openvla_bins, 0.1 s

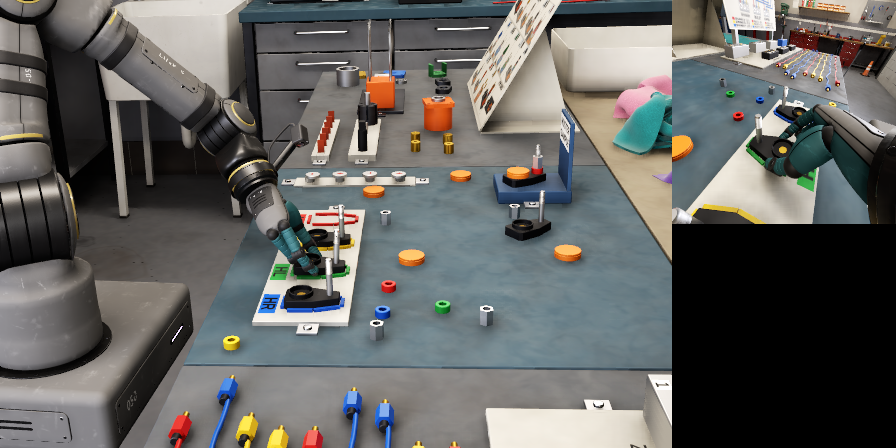R -28 47 1108, 62 75 24, -8 37 -93, 19, tips 12 17 104, 12 60 105, 5 38 52. Base. Camera 469, -4 -93 -37

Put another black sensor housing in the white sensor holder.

128 128 128 128 128 128 11 127 124 130 127 133 130 128 128 128 128 128 128
